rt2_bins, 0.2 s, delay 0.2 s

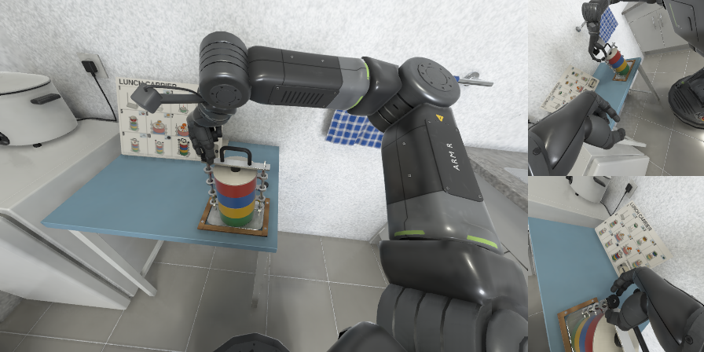R 507 -122 1025, 0 0 -100, 100 7 0, 34, tips 15 22 124, 23 71 125, 7 71 126, -10 40 66, -22 39 60. L 393 339 1102, 0 -1 -100, -25 97 -1, 5, tips 15 -32 124, 15 -62 126, 6 -43 74, -10 -40 66, -22 -39 59. Base. Head -31 35. Camera 144 -44 1281, 61 -43 -67, -52 -85 8

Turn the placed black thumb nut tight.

0 128 128 128 128 128 131 164 128 128 128 128 128 128 128 128 128 128 128 128 128 128 128 128 128 128 128 128 128 240 128 128 128 128 128 128 128 128 128 128 128 128 128 128 128 128 128 128 128 128
